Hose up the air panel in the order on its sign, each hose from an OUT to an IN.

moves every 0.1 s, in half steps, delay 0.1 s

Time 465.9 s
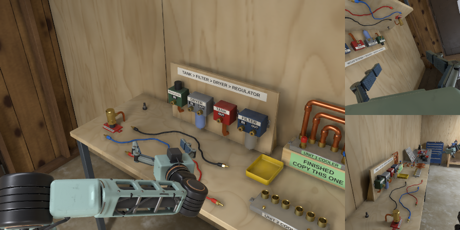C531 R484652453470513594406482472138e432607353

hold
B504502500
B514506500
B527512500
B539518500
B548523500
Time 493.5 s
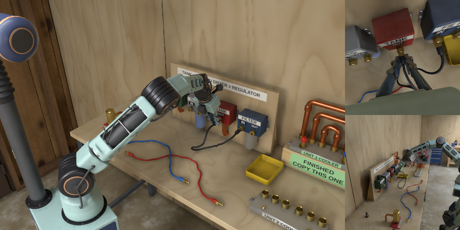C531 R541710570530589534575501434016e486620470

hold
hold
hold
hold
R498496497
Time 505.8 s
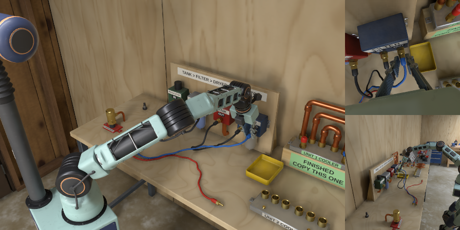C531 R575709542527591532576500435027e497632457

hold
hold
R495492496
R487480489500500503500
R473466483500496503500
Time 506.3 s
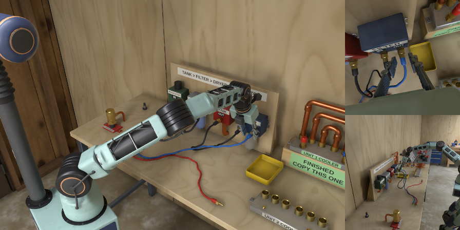C531 R575709542527591532576500435041e497631457

R452460481500492500500
R427464484500484500500
R399474494500472500500
R385488502498462501500e475466449
R380498508500460503500
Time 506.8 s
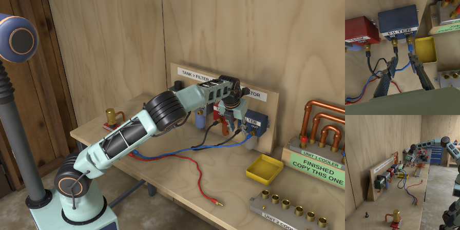C531 R559700539523591535584500445041e490619447

R378504512500460503500
R381510517500460503500
R376516520500458503500
R384516520500460503500e501502487
R383520523500460503500e505508494
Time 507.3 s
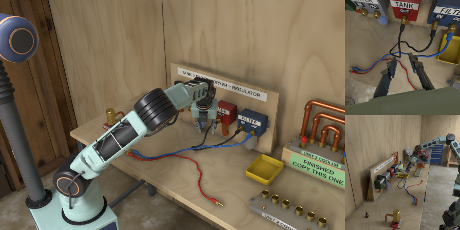C531 R526701543508591541598500480041e484613438

R383524523500460503500e508510501
R383526526500460503500e511510512
R386526526500460500500e514512519
R386532526500460500500
R390534525500460503500
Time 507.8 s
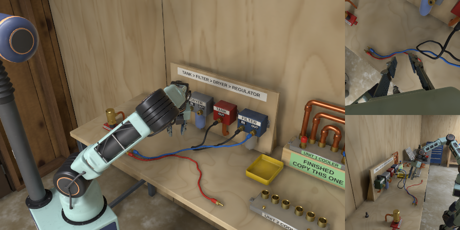C531 R493707550493591540598500518041e486615440

R391538527500460503500
R390544528501460502500
R392550529500460500500
R400558528500462500500e522542571
R417560525501466502500e521548566
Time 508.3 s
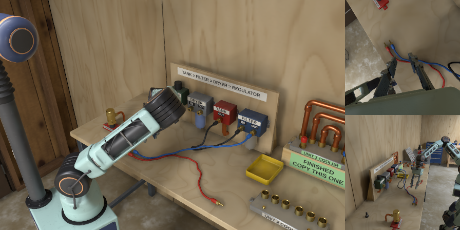C531 R463719557478591534585501553041e490621454

R441556518501472502500e514542554
R465544513500482500500e509532540
R480534507
R492522503
R498510501
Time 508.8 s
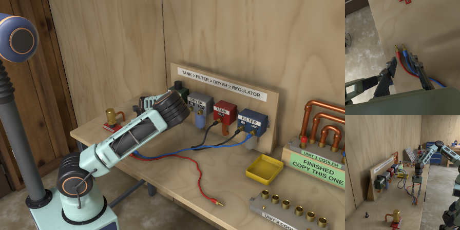C531 R449733562471591528571501570041e494630468

R500504500
hold
hold
hold
R500508507500498500483
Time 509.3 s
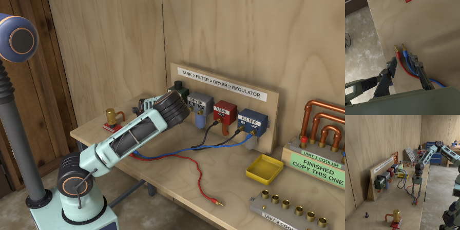C531 R448734562471591529571501570041e494631468

R502518516
R499532523503496500500
R496540525504494502500
R496536518503496500500
R495524511
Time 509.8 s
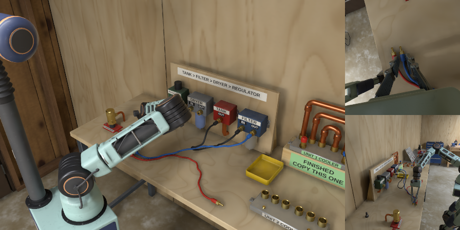C531 R448742567469591529569501573024e495637473

R497514502
R497508502
hold
hold
hold
R500500500500500500476
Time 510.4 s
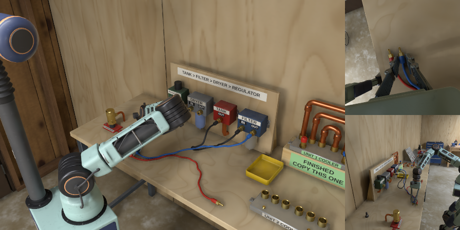C531 R447744568469591529569500573024e495638476

hold
hold
hold
hold
hold
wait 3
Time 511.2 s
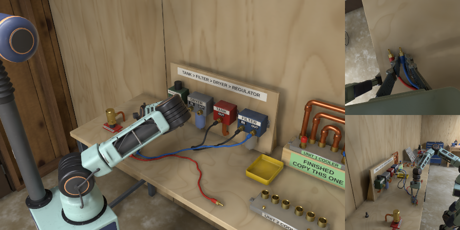C531 R447744568469591529569500573017e495638476

hold
R500494500
R500482500
R502464499500506500500
R503448500500514500500
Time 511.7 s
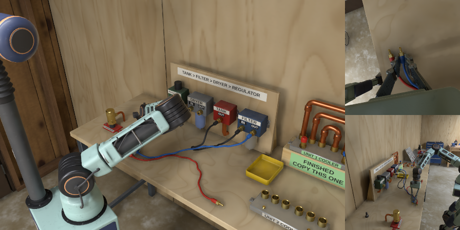C531 R447743568469591529569500573016e495637476

R508432501500528500500e477442475
R517418503500544500500
R532412507500554500500
R549416509500558500500
R562432514498556501500
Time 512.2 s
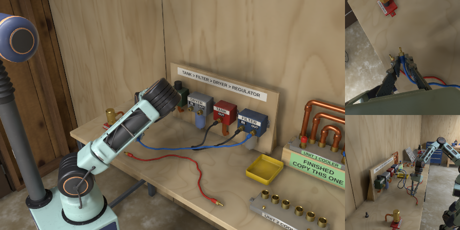C531 R451723569481591538588499547016e485618468

R576446519500556500500
R584456523500558500500
R590466529500558500500e460472517
R589480534502556499500e470486529
R591490538500558497500e472494543
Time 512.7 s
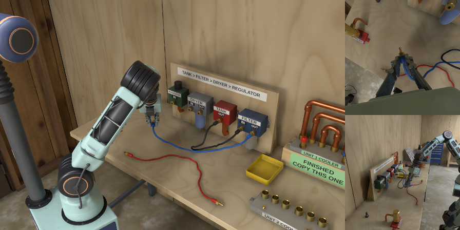C531 R472709574501591542600501495016e472605467

R588494543500560497500e475504558
R584500548500558497500
R573506546500550497500
R555510542500540497500
R539510533500528497500
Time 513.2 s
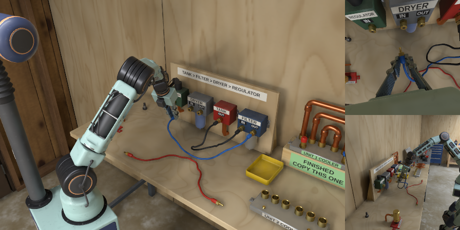C531 R495708586523591535584501445016e468608482

R524508522
R515504514500502500500
R507504507500500500500
hold
hold
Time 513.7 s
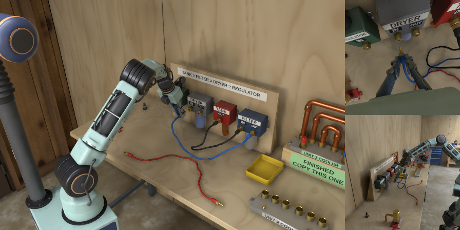C531 R502710592527591532576500435016e468613489

R500500500
hold
hold
hold
R508496504
R516492508
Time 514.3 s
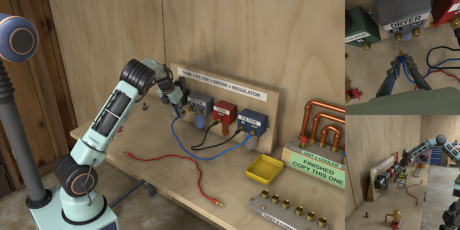C531 R502710592528591532576500435016e468613489

R517494513
R515496514
R511500512
R509502509
R509502509
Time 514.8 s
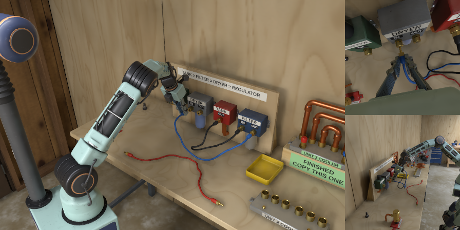C531 R505709595527591532576500435016e469616491

R507502507
R507500507
R509500509
hold
hold
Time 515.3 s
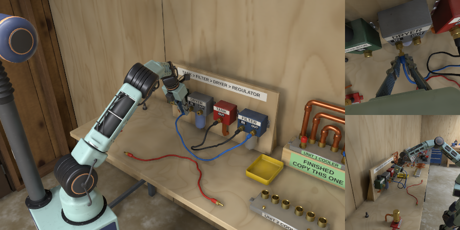C531 R507709596527591531576500435016e470618493

R512500513
R517498520
R519498523
R519498523
R522498526
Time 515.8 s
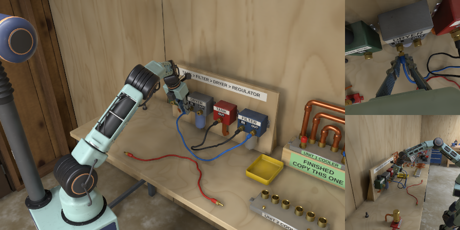C531 R508709598526592530576500435016e471620495

R526498528
R527498530
R526498528
R523496525
hold
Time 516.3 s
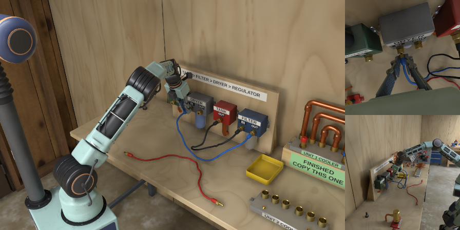C531 R509709599526592529576500435017e471623497

hold
hold
R510498510
R503498500
R502498499
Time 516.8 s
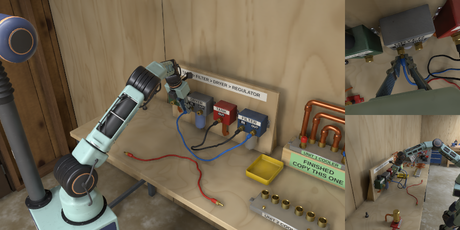C531 R509709600527591531576500435016e471622497

hold
hold
R502496499500500500510
R502496499500500500509
R500500500
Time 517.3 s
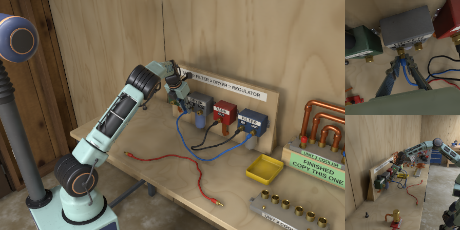C531 R510709599527591532576500435024e471621495

R498502501
R494502495
R487504485e501488487
R483506480e500484483
R482506478502500499500e495482484
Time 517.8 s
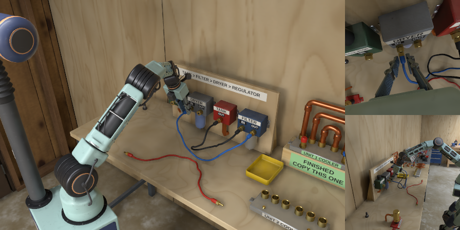C531 R508709597527591532576500435025e471619494

R482504478
R481506477
R487504482
hold
hold
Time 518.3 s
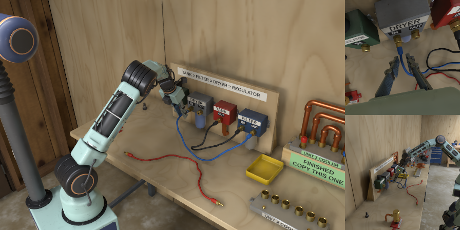C531 R503711592528590533576500435025e469614490

hold
hold
R498500501500500500482
hold
R500500500
hold
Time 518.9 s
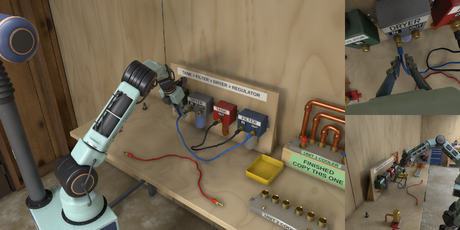C531 R503711593528590532576500435012e469614490

hold
hold
R504500502500500500497
R509498509
R515498514
R518498519
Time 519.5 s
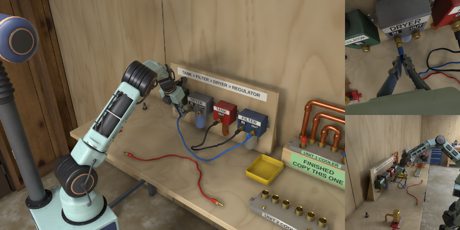C531 R504711593527591532576500435007e469615490

R522498524
R524498527
R528496529
R529496531
R529496531
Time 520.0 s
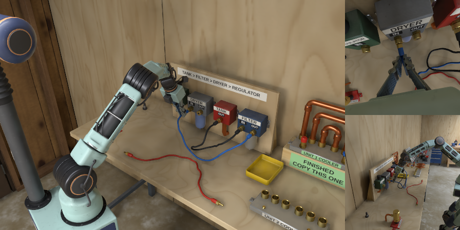C531 R504711594526592530576500435007e470618493

hold
hold
R520498518
R510500507
R504500499
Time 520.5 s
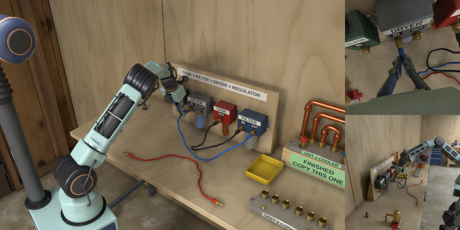C531 R504711594526592530576500435007e470618493

R502500496
R502502496
R499502496
hold
hold
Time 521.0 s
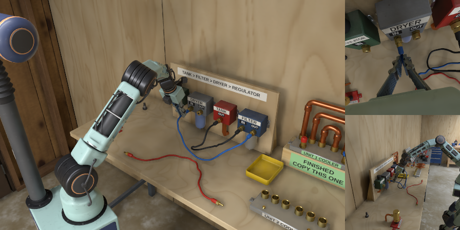C531 R504711593528590533576500435007e469614490

R493502487
R484502477
R476502470
R468504466
R464506464
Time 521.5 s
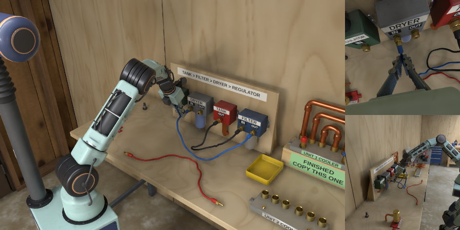C531 R503711592529589534576501435008e467612488

R460506462
hold
hold
hold
R498502501
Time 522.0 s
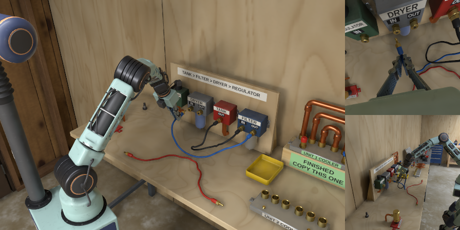C531 R498711587528590533576500435007e465609486

hold
hold
hold
hold
R505496504497504502500
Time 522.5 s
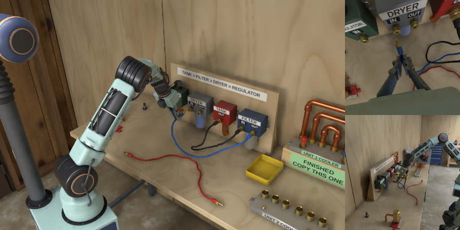C531 R498712587528590533576500435007e465609487

R507496507494508505500
R507496510492508506500
R509494509494508505500
R507494507495508506500
R506498505495506504500
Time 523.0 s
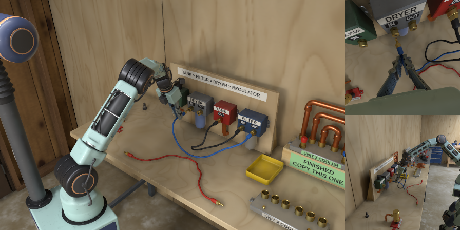C531 R500710589525593525571500430007e467613490

R502500503497502502500
hold
hold
hold
R504498502
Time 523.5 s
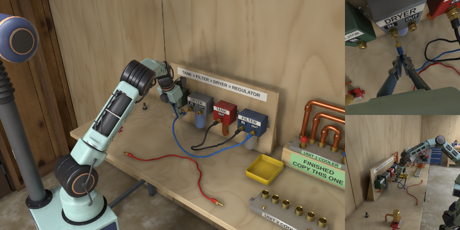C531 R500710589524594523570500429007e468615492

R505496504
R506498505
R505500506e507508503
R505502506e508508504
R507500507e505508504
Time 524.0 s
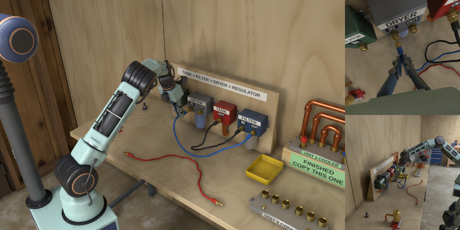C531 R501710591524594523570500429007e468616492

R506500508
R507498510
hold
hold
hold
R513500511
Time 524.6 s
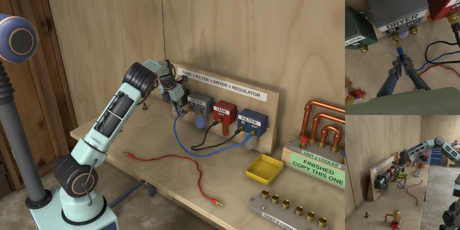C531 R502710591524594523570499429007e469617494

R517498517
R521498522
R521500522
R521498522
R525498524
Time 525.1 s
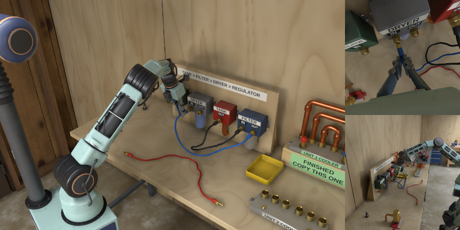C531 R503710593523595522570499429007e470620496

R529500526
R531498529
R532498531
R532500531
hold
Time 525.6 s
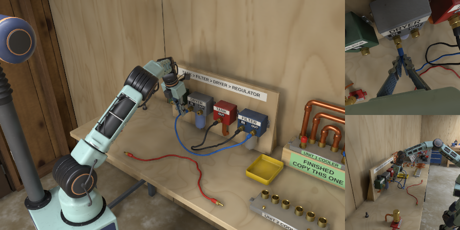C531 R504709594522596520570499429007e470622498

R529500526
hold
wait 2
R518500514
R510502503
R502502496
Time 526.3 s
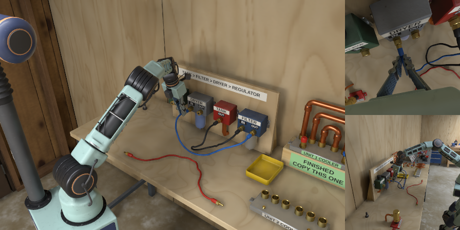C531 R504709594522595521570499429007e470622498

R500502493
R499504491
R497502492
hold
hold
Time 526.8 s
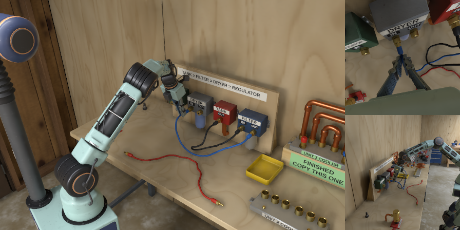C531 R504710593524594524570500429007e469618494

R499498498500500500500
hold
hold
hold
R499498498500500500500
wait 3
R499500498500500500534
hold
hold
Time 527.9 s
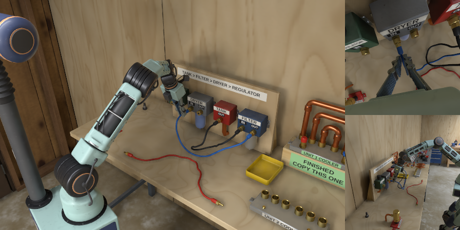C531 R504710593524594524571500429015e469618494

hold
hold
hold
R499496498
R494486492498502501500
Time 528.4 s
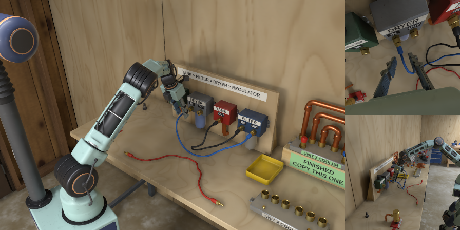C531 R503710593524594524571500429041e469618494

R484474482498500501500
R472464471500492500500
R460462462502480499500
R446470455502464499500
R434484449500450500500
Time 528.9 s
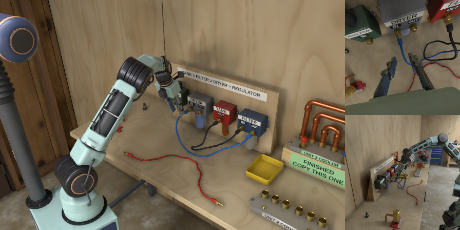C531 R496702586522594527578500437041e466610487

R429498450500444500500e507470431
R429510453502442499500e513482436
R424518454501442502500
R426524455501444502500
R428530458501444502500
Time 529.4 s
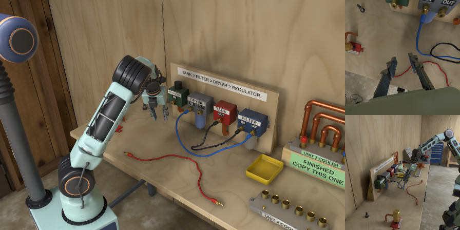C531 R476703573506593536599499485041e467602469

R429536460501442502500
R431542463501442502500e554536476
R434546466500442503500e560546484
R436552470501444504500e558554495
R438558473502444503500e558562505
